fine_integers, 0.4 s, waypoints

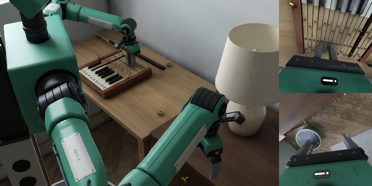R 416 -479 1058, 0 0 -100, 0 -100 0, 110. L 483 426 839, 0 -1 -100, -34 94 -1, 22. Base. Camera 61 -1060 1824, 23 76 -61, 94 -33 -5
41625,-47875,105811,-31410,-10,46,11000,48319,42551,83920,-5405,30914,-126,2235,0,0,0

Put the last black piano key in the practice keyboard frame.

41620,-47918,105798,-31406,-10,45,11000,47736,46637,86563,-3064,31251,-67,2235,0,-1,0
